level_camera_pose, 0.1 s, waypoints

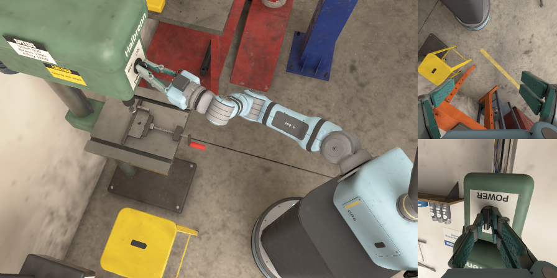R -169 765 505, -84 1 54, -54 7 -84, 16. L 109 941 -296, 0 100 0, 47 0 -88, 120. Camera 2156, 0 93 37, 100 0 0
R458691376416501554446507416016 L527735176500600500547500412120

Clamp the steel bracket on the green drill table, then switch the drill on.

R458691376417500555446481418009
